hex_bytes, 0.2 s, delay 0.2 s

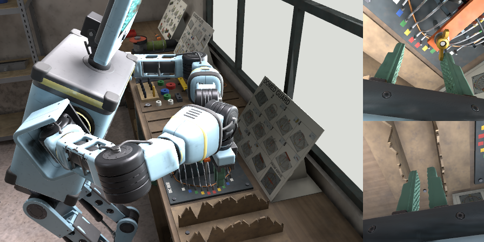R 80 672 781, 0 100 0, -23 0 97, 13. L 54 729 975, -1 100 0, 71 1 71, 53. Base. Camera 868, -2 52 85, 100 4 0

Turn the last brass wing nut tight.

800800800800800800E1F8DB7CF8067F380173585F800800800
